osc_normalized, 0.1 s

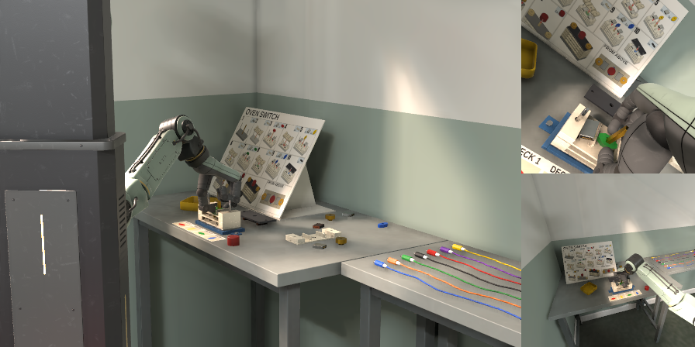R 528 -230 43, 1 -2 -100, 57 -82 3, 13, tips 22 33 129, 23 77 131, 8 53 81, -14 49 73. Base. Camera -1562 -491 545, 98 7 -19, 7 -100 0

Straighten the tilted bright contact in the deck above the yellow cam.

[-0.006, -0.004, 0.019, 0.000, 0.000, 0.000, 0.82, 0.000, 0.000, 0.000, 0.000, 0.000, 0.000, 0.000, 0.000, 0.007, 0.000, -0.003, 0.008, 0.000, 0.000, 0.000]
